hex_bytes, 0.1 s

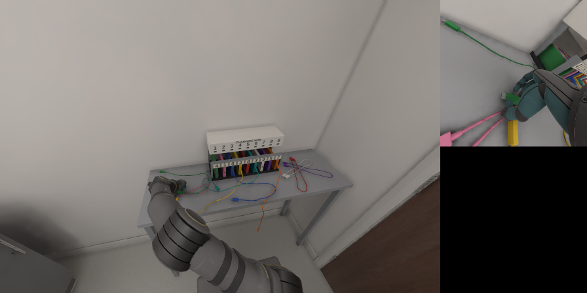R -208 637 475, -12 99 7, 52 0 85, 13, tips 15 21 90, 14 57 92, 5 36 62. Base. Camera 1504, 0 59 81, 100 0 0

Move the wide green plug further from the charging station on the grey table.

8037FC816800800800D68800800800800800800800800800800800800
